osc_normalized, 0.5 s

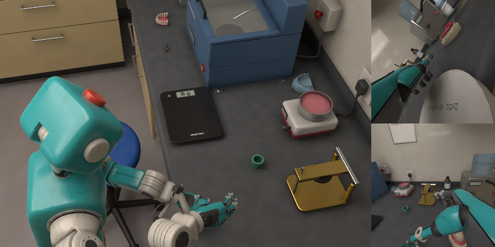R 325 -74 259, 24 81 -54, 97 -25 6, 63, tips 10 -8 81, 14 69 82, 3 70 83, -8 70 80, -19 69 68. L 319 8 14, 32 -16 -93, -84 41 -36, 0, tips 42 -63 53, 15 -52 69, 4 -56 73, -9 -52 70, -21 -45 60. Camera 167 -522 1049, 14 63 -76, 98 -21 0

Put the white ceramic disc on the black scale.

[-0.004, 0.003, 0.001, 0.000, 0.000, 0.000, -1.00, 0.000, 0.000, 0.000, 0.000, 0.000, 0.000, 0.000, 0.000, 0.000, 0.000, 0.000, 0.000, 0.000, 0.000, 0.000, -0.260, 0.114, 0.113, -0.198, -0.482, 0.069, 1.00, 0.000, 0.000, 0.000, 0.000, -0.008, 0.004, 0.000, 0.000, 0.000, 0.000, 0.000, 0.000, 0.000, 0.000, 0.000]
